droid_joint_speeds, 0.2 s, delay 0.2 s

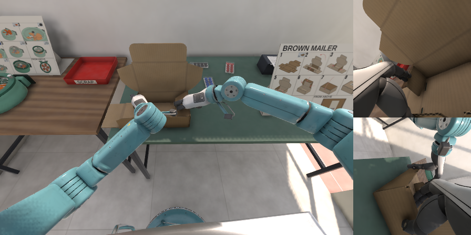R joints 67 42 -70 97 83 -39 -60, 557 -86 61, 48 16 -86, -8 99 14, 38, tips 12 26 123, 19 80 126, 4 77 124. L joints 41 8 -50 103 -27 -100 67, 554 107 59, 30 15 -94, -84 -43 -34, 96, tips 8 31 113, 21 -109 123, 4 -110 125. Torso joints 249. Base. Camera 165 -7 512, 60 -5 -80, -9 -100 0

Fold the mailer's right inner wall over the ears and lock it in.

[0.02, -0.06, 0.00, -0.11, -0.09, 0.04, -0.04, 0.64, 0.000, 0.000, 0.000, 0.002, 0.001, -0.005, 0.000, 0.000, 0.000, -0.01, 0.00, 0.02, 0.01, 0.03, 0.02, -0.01, 0.00, 0.000, 0.000, 0.000, 0.000, 0.000, 0.000, 0.000, 0.000, 0.000, 0.000, 0.000, 0.000, 0.00]
